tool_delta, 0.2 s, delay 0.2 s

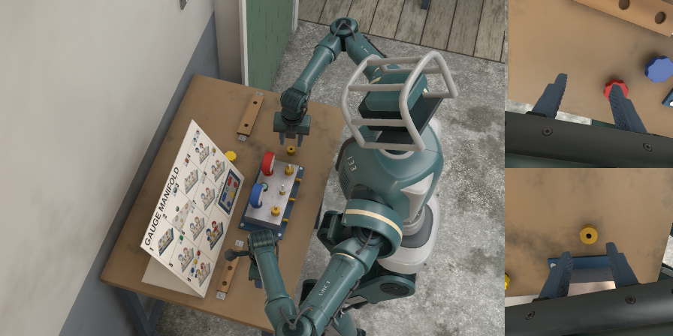R 101 1710 1179, 0 100 -1, 99 0 -14, 44. L 3 1722 731, 0 100 0, 22 0 98, 56. Base. Camera 1784, -1 85 53, 100 1 0

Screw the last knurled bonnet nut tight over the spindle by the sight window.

R506500529500500488500 L500500500 B500500500
